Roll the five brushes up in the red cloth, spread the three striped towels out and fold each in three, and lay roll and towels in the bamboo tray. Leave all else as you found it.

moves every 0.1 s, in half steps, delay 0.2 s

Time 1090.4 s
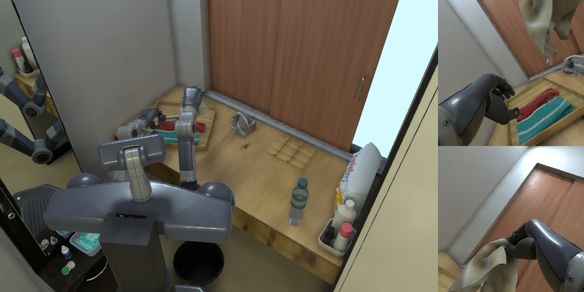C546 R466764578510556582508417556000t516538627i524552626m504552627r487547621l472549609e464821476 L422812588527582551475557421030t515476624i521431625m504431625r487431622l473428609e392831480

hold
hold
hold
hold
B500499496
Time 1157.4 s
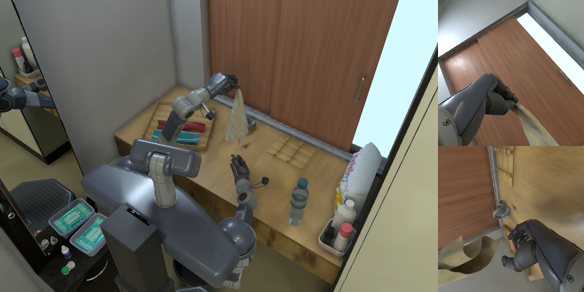C546 R513824542456458579533574558040t515519624i521574625m504574625r487575621l472577609e504841412 L511733552567551554461586468000t510454623i522454624m503447628r487453622l473451610e432800525

R500504508503488527500 L502494487
R502504509502490526500 L502496487
R501502507503490524500 L502496487
R500504506502490523500 L503496489
R501504507502490520500 L502496490
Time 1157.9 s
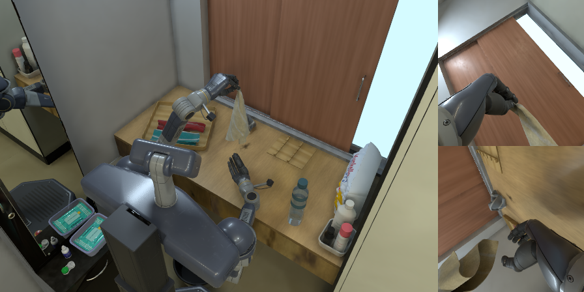C546 R513826545461443572504578563040t515519624i521574625m504574625r487575621l472577609e504840418 L511733549567551554460586468000t510454623i522454624m503447628r487453622l473451610e434799526

R501504507502492520500 L502496490
R500502506503492519500 L502496490
R498502504502492517500 L502496490
R500502503501494513500 L500498492
R500500500501498507500 L500498494
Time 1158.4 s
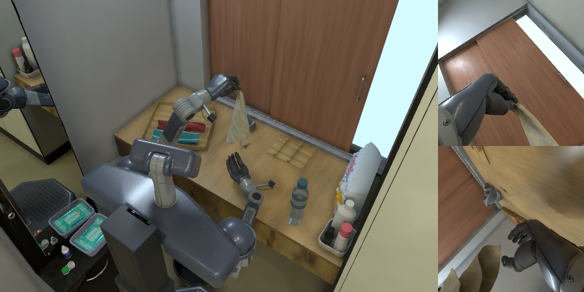C546 R513827547467434568483575564040t515519624i521574625m504574625r487575621l472577609e504838423 L512732547567551554461586468000t510454623i522454624m503447628r487453622l473451610e435798526

hold
hold
hold
hold
hold
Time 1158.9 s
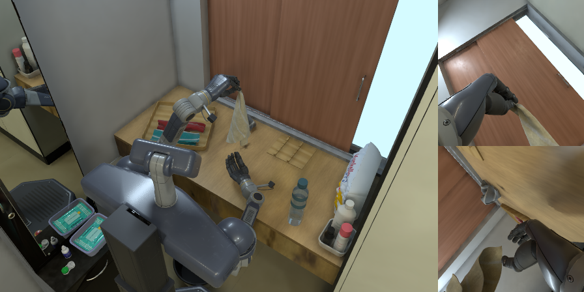C546 R513827548469432567479574564040t515519624i521574625m504574625r487575621l472577609e504838423 L512732547567551554460586468000t510454623i522454624m503447628r487453622l473451610e435798526

hold
hold
hold
R497490508
R493482522
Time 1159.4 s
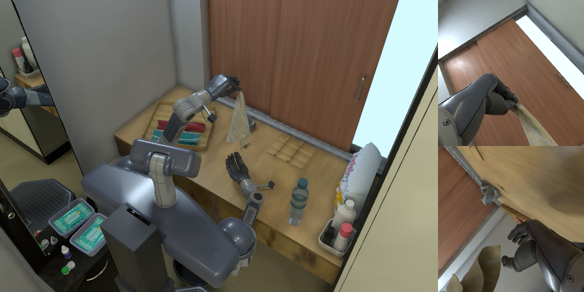C546 R513827548469433567479574564040t515519624i521574625m504574625r487575621l472577609e504838423 L512732547567551554460586468000t510454623i522454624m503447628r487453622l473451610e435798526

R492478526
R493478525
R492480524
R492480521
R492480518
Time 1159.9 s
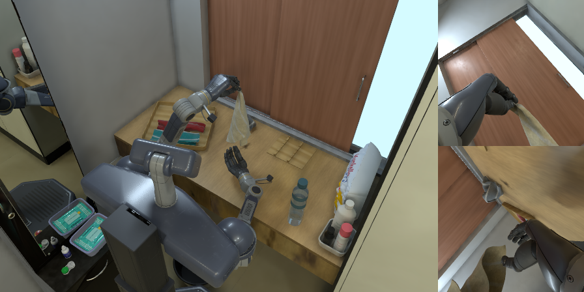C546 R511822555469432567479573564040t515519624i521574625m504574625r487575621l472577609e504835429 L512732547567551554460586468000t510454623i522454624m503447628r487453622l473451610e435798526

R492482515
R494480514
R494482514
R494484511
R495484507t500503500i500497500m500497500r500497500l500497500
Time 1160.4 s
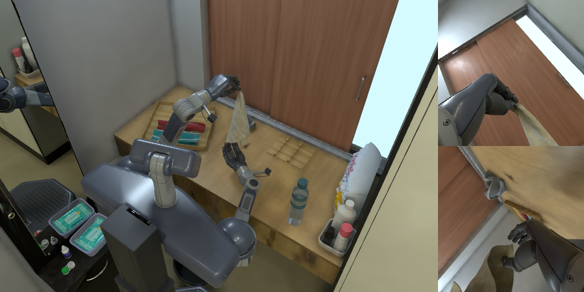C546 R509817560469432567479573564040t515519624i521574625m504574625r487575621l472577609e504832434 L512732547567551554460586468000t510454623i522454624m503447628r487453622l473451610e435798526

R497484500t501507499m500499500r500494500l500494500
R502486496t500503500m500497500r500497500l500498500
R500492494t501508499i500496500r500495500l500495500
Rt500498500i500500501m500499500r500501500l500501500
R500498497i500501500
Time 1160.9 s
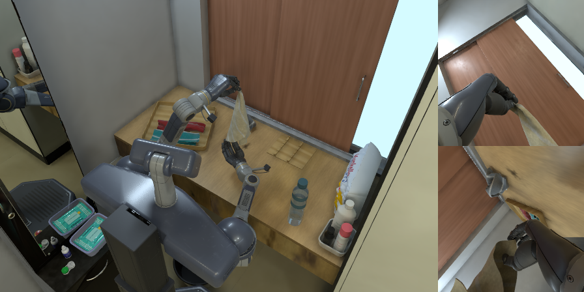C546 R509814561469433567479574564032t515524624i521571625m504572625r487570621l472573609e504832435 L512732547567551554460586468000t510454623i522454624m503447628r487453622l473451610e435798526

Rt499501501i500496500m500496500r500496500l500496500
Ri500493499r500495500l500495500
Rt500504500i500494500m500495500
Rt500506500i500495500m500495500r500495500l500494500
Ri500496500r500495500l500494500
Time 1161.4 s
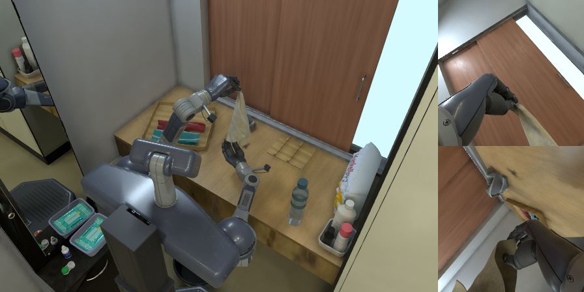C546 R509814561469433567479574564025t515527625i521565625m504567625r487566621l472568610e504832435 L512732547567551554460586468000t510454623i522454624m503447628r487453622l473451610e435798526

Rt500505500i500495500m500495500r500495500l500494500
Rt500505500i500495500m500495500r500495500l500494500
Rt500505500i500495500m500495500r500495500l500494500
Rt500505500i500495500m500495500r500495500l500494500
Rt500505500i500495500m500495500r500495500l501494500
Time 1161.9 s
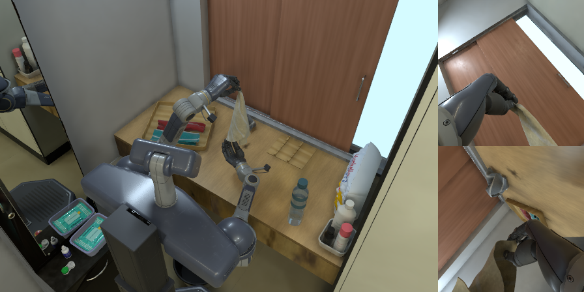C546 R509814561469433567479574564012t515533625i521559626m504561625r487559622l472560610e504832435 L512732547567551554460586468000t510454623i522454624m503447628r487453622l473451610e435798526

Rt500505500i500494500m500495500r500495500l501494500
Rt500505500i500494500m500495500r500495500l500494500
Rt500506500i500494499m500495500r500495500
Rt500507499i500494498m500495500r500495500
Rt500508499m500495500
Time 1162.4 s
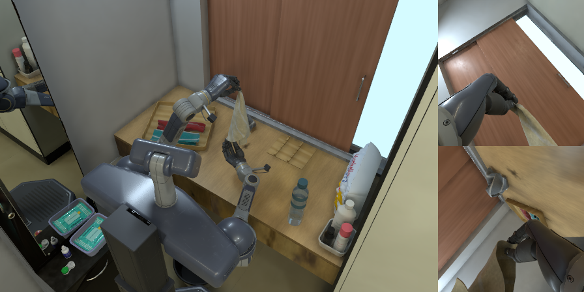C546 R509814561469433567479574564000t515539625i521552626m504553625r487551622l472550610e504832435 L512732547567551554460586468000t510454623i522454624m503447628r487453622l473451610e435798526

Rt501508497m500498499
Rt502518493i499489496m500496497
Rt503527488i498484493m500494495
Rt503530487i497483493m501492496
hold
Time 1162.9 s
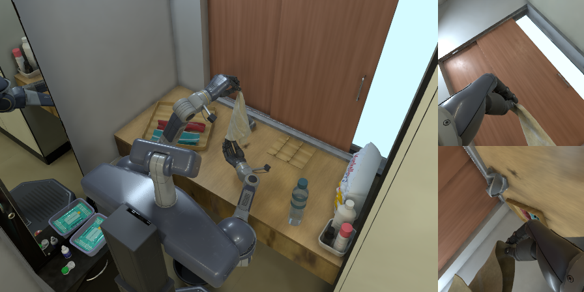C546 R509814561469433567479574564000t515541625i523551626m504551625r487547622l472549610e504832435 L512732547567551554460586468000t510454623i522454624m503447628r487453622l473451610e435798526

hold
Rt503528487
hold
hold
hold
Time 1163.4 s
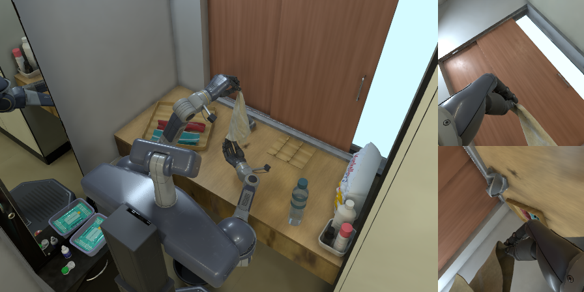C546 R509814561469432567479574564000t515541625i525549625m505551626r487547622l472549610e504832435 L512732547567551554460586468000t510454623i522454624m503447628r487453622l473451610e435798526

hold
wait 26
R504498496501506489500 L495500494500502500500
R510496496500510479500 L490502492
R512496495500512473500 L486502494500502500500
R516496494500514473500 L485502492499504501500
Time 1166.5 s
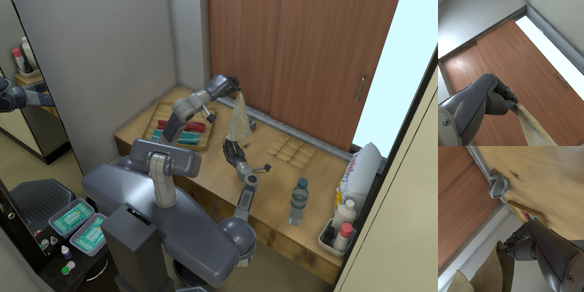C546 R510814561466435568487575565000t515542625i525549625m505551626r487547622l472549610e505832434 L511732547568551553460586469000t510454623i522454624m503447628r487453622l473451610e434798526

R517496495500514473500 L485502492500504503500
R517494495500514473500 L483502494501504501500
R519494494500514473500 L483504494500504500500
R517494492501514472500 L482506492499504501500
R517492492501514472500 L481506493499504501500
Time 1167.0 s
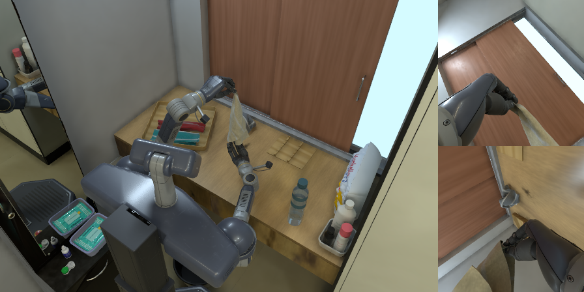C546 R514813560460445573516575564000t515542625i525549625m505551626r487547622l472549610e506834432 L507733546569552551458586470000t510454623i522454624m503447628r487453622l473451610e430800525

R520492493499514472500 L478506493499504501500
R520492493499516472500 L476506495499504501500e475508499
R522490491500516470500 L476508495501504501500
R520490490500514470500 L478510496501506501500
R522490488500514470500 L478508496499506501500
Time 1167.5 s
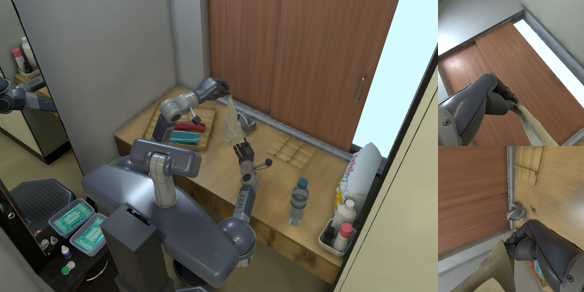C546 R519812559457458580545567560000t515542625i525549625m505551626r487547622l472549610e505835430 L500736545570553548456585471000t510454623i522454624m503447628r487453622l473451610e425803525

R525490488501516472500 L475510496499506501500
R523488487500516470500 L473512497499506501500
R522486486502516469500 L473512497499504501500
R523486487502516469500 L473514500499504501500
R525486486500516470500 L475516499500506503500
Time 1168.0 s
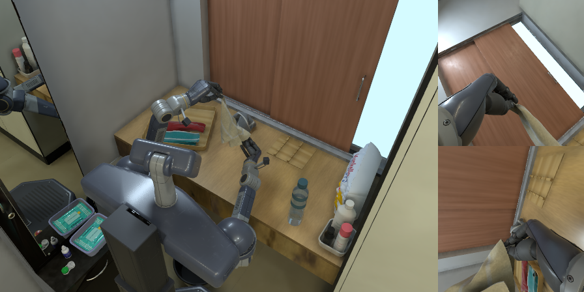C546 R525810557458469585568552552000t515542625i525549625m505551626r487547622l472549610e504835429 L494739545572554544454584473000t510454623i522454624m503447628r487453622l473451610e420806523

R523484484500516470500 L473516500500506503500
R522482483500516467500 L473516503499506501500
R522482480500516467500 L473518503499506501500
R522482480502516469500 L474520504499506501500
R521480478502516469500 L477520505500506503500
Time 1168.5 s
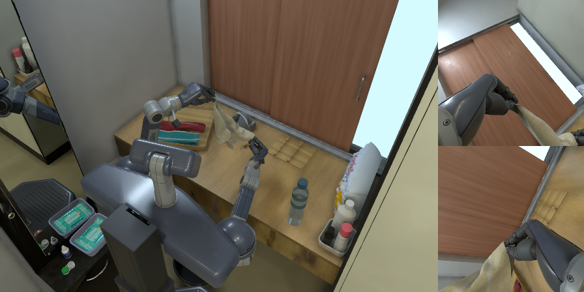C546 R533806553464483592588525539000t515542625i525549625m505552626r487547622l472549610e499836427 L486744546574555539451583475000t510454623i522454624m503447628r487453622l473451610e414812519

R520478477499516469500 L478522506500506503500
R518478478499514469500 L477524507499506501500
R518476478497508467500 L477522507499506501500
R520476477495500467500 L480522507499506501500
R520476474492496467500 L484524509500506503500
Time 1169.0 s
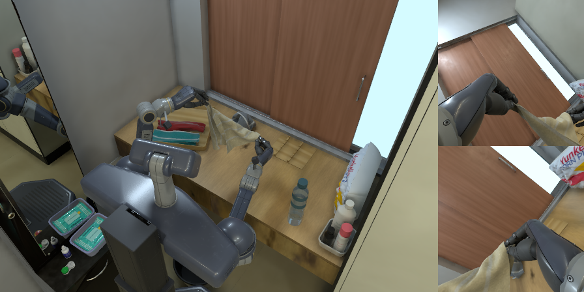C546 R537802548472492596596500528000t515542625i525549625m505552626r487547622l472549610e495836426 L480750548575557535448582477000t510454623i522454624m503447628r487453622l473451610e411816515

R517478474492496467500 L485526511500506503500
R513476475492496467500 L485526511499506501500
R510474475492496467500 L485524511499506501500
R510474475492496467500 L487524509500506503500
R508476474492494467500 L488524511500506503500
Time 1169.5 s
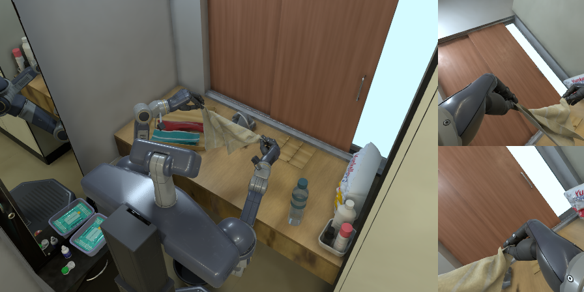C546 R542795541470511595590469532000t515543625i525549625m505552626r487547622l472549610e509838422 L475758552576558530446581479000t510454623i522454624m503446628r487453622l473451610e409822509

R507476475492494467500 L491524511
R504476475492496467500 L494524511499504501500
R503476476492496467500 L494522511499506501500
R503478476492496467500 L494520511499506501500
R503478476492496467500 L495520510500506500500
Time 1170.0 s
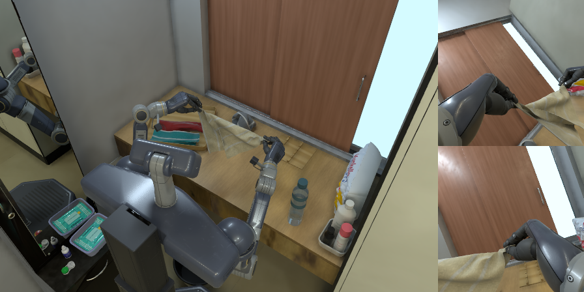C546 R544790535472529592575446539000t515543625i525549625m505552626r487547622l472549610e517838419 L472766555576560525443580481000t510454623i522454624m503446628r487453622l473451610e409824506

R500478476493496469500 L497520508501506501500
R498480477492496470500 L498520510500504503500
R497482479490496468500 L500518508499504501500
R498482480493496469500 L500516508499504501500
R498482480493496469500 L500514508500504503500
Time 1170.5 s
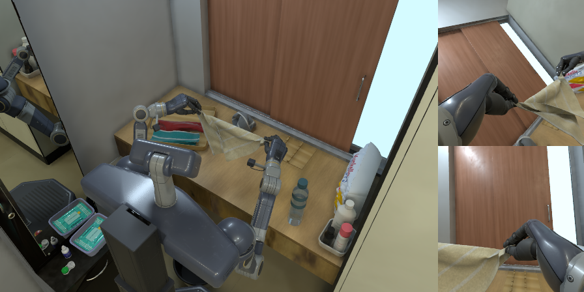C546 R544785529481544588554430547000t515543625i525549625m505552626r487547622l472549610e523837419 L472772559577560521442580484000t510454623i522455624m503446628r487453622l473451610e409825505

R495484480492496470500 L501514507500504503500
R497486481492496470500 L503514506500504500500
R495486483493496471500 L501514504500504500500
R495488486493496474500 L501510504e493498501
R496492490495498483500 L501506501499502501500e494498503
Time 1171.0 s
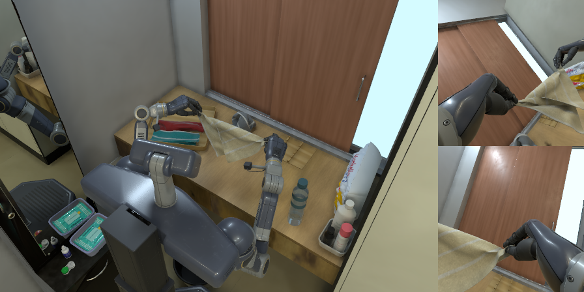C546 R543782525491554584532422553000t515543625i525549625m505552626r487547622l472549610e527836420 L472776561577561518441579486000t510454623i522455624m503446628r487453622l473451610e409825505

hold
L500498497
hold
hold
R498494491498498489500 L500502500500502500500
R496490487493496477500e523490501 L500508503
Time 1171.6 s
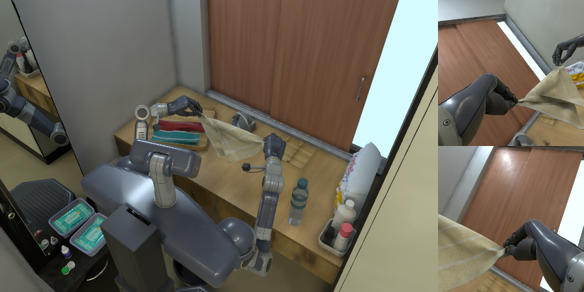C546 R543781524495557582524421556000t515543625i525549625m505552626r487547622l472549610e529835421 L472777562577562517440579486000t510454623i522455624m503446628r487453622l473451610e409825505

R495490486491496473500e527488503 L501508504501502501500
R495492488493498474500 L503506503501502501500
R498494491497498484500 L503504500500502500500
hold
hold
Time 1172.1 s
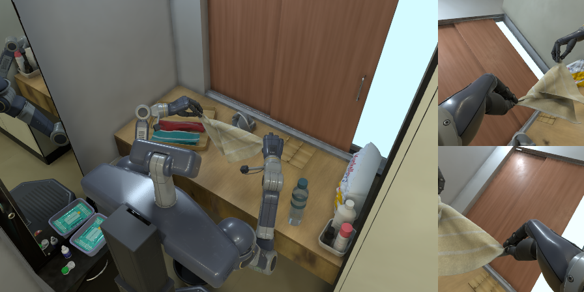C546 R542779521506561579506421561000t515543625i525549625m505552626r487547622l472549610e534833421 L472779563577562516439578487000t510454623i522455624m503446628r487453622l473451610e409825505

hold
hold
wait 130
R485516484494504500500 L491516490498496504500
R469534469490508501500 L481534482498492507500
R464540463490510501500 L477540478498492510500
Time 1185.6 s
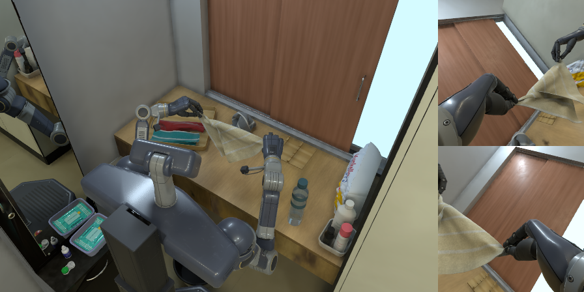C546 R542780521506562578506421562000t514543624i525549625m505552626r487547622l472549610e533833421 L472780563577562516439578487000t510454623i522455624m503446628r487453622l473451610e409826504

R465540464490508501500 L479538476498492510500
R466540466489508502500 L480540478497492508500
R466540466489510502500 L481540479497492508500
R468540464489510502500 L480540481498492510500
R468540464489508502500 L480540481498492510500
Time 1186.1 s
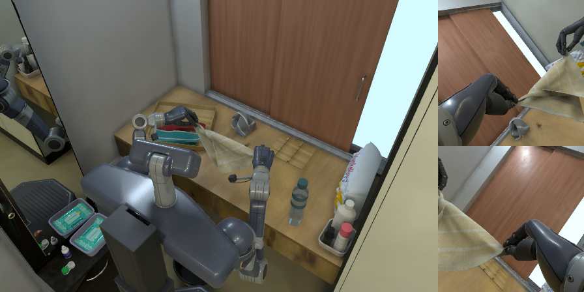C546 R533790512510569572512427568000t515543624i525549625m505552626r487547622l472549610e524838414 L467790558570568520435573481000t510454623i522455624m503446628r487453622l473451610e408832496

R468540467490508501500 L480538481497490508500
R470540470490508501500 L483538481497490508500
R477540475490508501500 L487538482497492508500
R484540479491508502500 L491538484497494508500
R488538484491506502500 L494538487498494507500
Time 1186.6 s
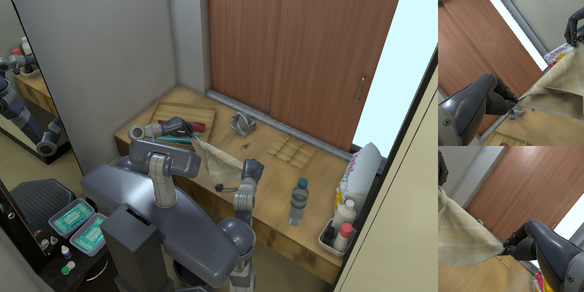C546 R524803503515576563520435574000t515543625i525549625m505552626r487547622l472549610e512842402 L460803553562575524431566472000t510454623i522454624m503446628r487453622l473451610e410838483

R489536485493506501500 L492538488498494507500
R491538487493506501500 L492536488498494507500
R491538487494506503500 L495536488497494506500
R492538488494506503500 L498538491497492506500
R492538488493506501500 L500538494497492508500
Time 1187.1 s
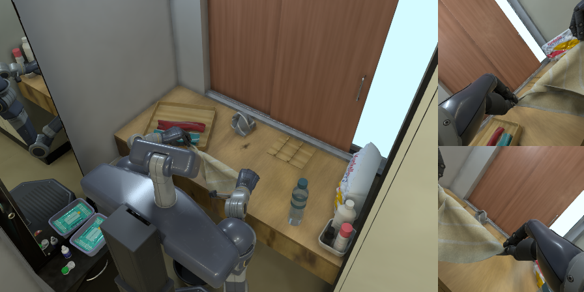C546 R521814499518581556526441577000t515543625i525549625m505552626r487547622l472549610e507843393 L458814550556579526429561466000t510454623i522454624m503446628r487453622l473451610e413841474

R495534491491504502500 L507534499497496508500
R500530494493502504500 L514528506497500508500
R507524499 L522522515
R511516501 L529514523
R514508504 L536508524
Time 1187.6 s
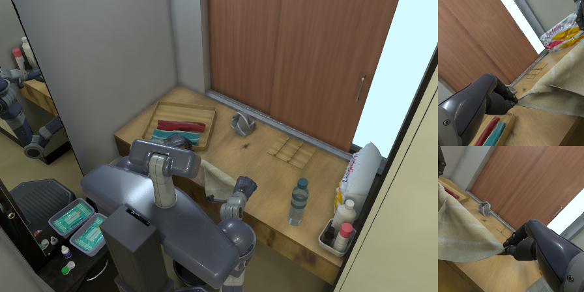C546 R520824497518585550530447579000t515543625i525549625m505552626r487547622l472549610e504842388 L460824551549583525426555462000t510454623i522454624m503446628r487453622l473451610e415842471

R517506504 L537506526
R517506504 L538506525
R515508502 L539506522500502500500
R517508501 L537508520e493494522
R517510501 L537510520501502499500
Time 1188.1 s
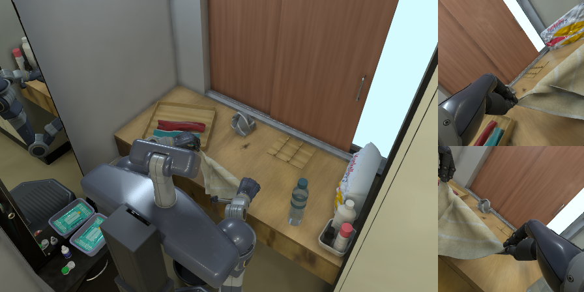C546 R524827499518585550530447579000t515543625i525549625m505552626r487547622l472549610e503842388 L470827558549584525426555462000t510454623i522454624m503446628r487453622l473451610e415840477

R517512501 L539510519501502499500
R518514499 L540512518500504500500
R518516499 L542516516500504500500
R520520498500498500500 L543520515500504500500
R520522495 L545520514501506499500
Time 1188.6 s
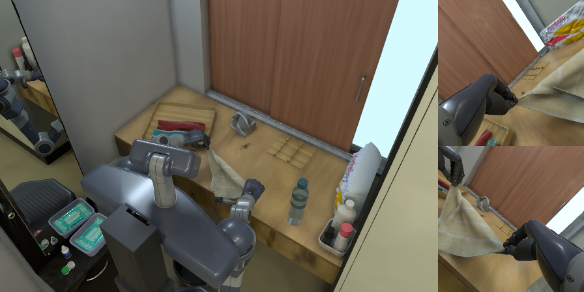C546 R529830499518585550530447579000t515543625i525549625m505552626r487547622l472549610e502842387 L481830564550584523424555464000t510454623i522454624m503446628r487453622l473451610e415839483

R520522495500498500500 L545522514501506499500
R521526497500496500500 L542524513500504500500
R520528498500496500500 L543528512500506500500
R520532498500496500500 L542530511503508500500
R521536497500496500500 L538534509503508500500
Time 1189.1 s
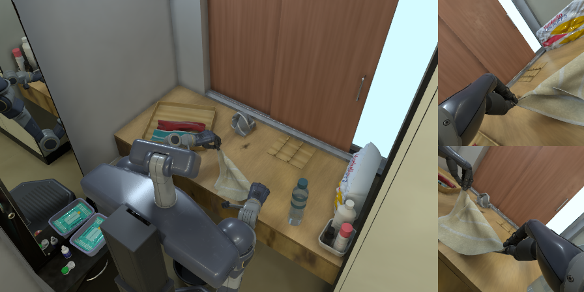C546 R535837499516585551528447580000t515543625i525549625m505552626r487547622l472549610e499842385 L493837569551584520423555468000t510454623i522454624m503446628r487453622l473451610e417836489

R519536497500496500500 L534536507500508500500
R516534497501496499500 L529534506500508500500
R513532496 L522530504500506500500
R509530498 L517528501500504500500
R506526497 L513526499500504500500
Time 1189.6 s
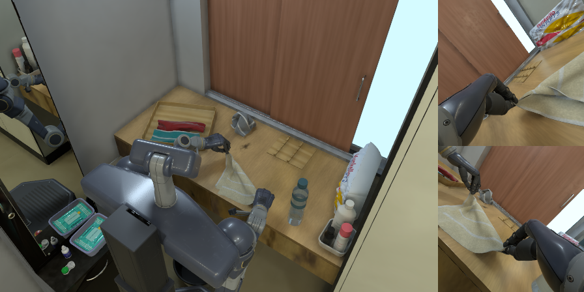C546 R540847499514585551525447581000t515543625i525549625m505552626r487547622l472549610e497841384 L503847571552584516420555475000t510454623i522454624m503446628r487453622l473451610e420834493

R504522496 L510522499501504499500
R502514496 L506512500
hold
hold
hold
